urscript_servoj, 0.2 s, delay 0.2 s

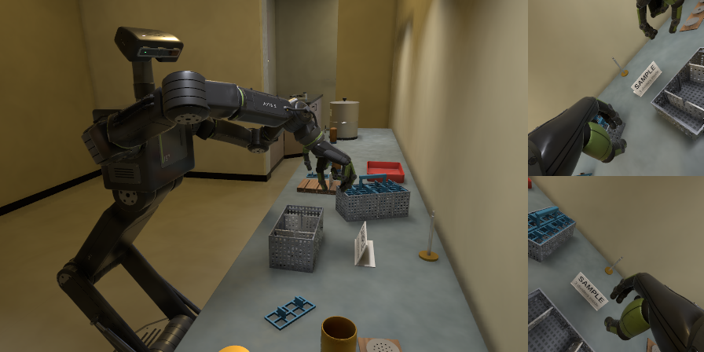R joints 114 20 -117 83 86 -49 54, 603 -40 224, 0 2 -100, 97 26 1, 32, tips 15 23 124, 24 71 125, 7 71 125, -10 40 66, -21 39 60. L joints 56 44 -37 110 55 -92 29, 517 216 203, -2 1 -100, -97 26 2, 25, tips 15 -27 124, 23 -66 125, 7 -67 125, -10 -40 66, -21 -39 60. Torso joints 387. Base. Camera 673 -959 530, -27 92 -29, 96 27 -3
servoj([1.9955, 0.3405, -2.0467, 1.4457, 1.4984, -0.8518, 0.9469]) # right
rq_move(169) # right
set_thumb([0.015, 0.023, 0.124]) # right
set_index([0.024, 0.071, 0.125]) # right
set_middle([0.007, 0.071, 0.125]) # right
set_ring([-0.010, 0.040, 0.066]) # right
set_little([-0.021, 0.039, 0.060]) # right
servoj([0.9849, 0.7745, -0.6492, 1.9159, 0.9531, -1.6026, 0.5013]) # left
rq_move(190) # left
set_thumb([0.015, -0.027, 0.124]) # left
set_index([0.023, -0.066, 0.125]) # left
set_middle([0.007, -0.067, 0.125]) # left
set_ring([-0.010, -0.040, 0.066]) # left
set_little([-0.021, -0.039, 0.060]) # left
set_torso([0.387])
set_base([0.000, 0.000, 0.0000])

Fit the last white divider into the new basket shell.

servoj([2.0071, 0.3101, -2.0532, 1.4238, 1.4859, -0.8927, 1.0202]) # right
rq_move(168) # right
servoj([0.9847, 0.7749, -0.6488, 1.9163, 0.9539, -1.6021, 0.5003]) # left
set_ring([-0.010, -0.041, 0.065]) # left
set_base([0.000, 0.000, 0.0001])
